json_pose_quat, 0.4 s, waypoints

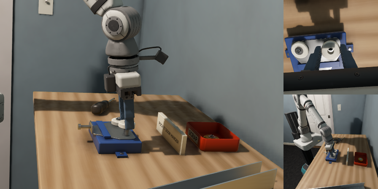R 593 -69 67, 13 6 -99, 40 -92 -1, 39. Base. Camera 718 -920 344, -11 96 -24, 99 14 10
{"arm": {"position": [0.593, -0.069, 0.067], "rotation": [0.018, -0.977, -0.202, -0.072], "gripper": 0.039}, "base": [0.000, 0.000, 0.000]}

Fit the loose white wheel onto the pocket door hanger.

{"arm": {"position": [0.594, -0.069, 0.064], "rotation": [0.017, -0.977, -0.202, -0.072], "gripper": 0.033}}
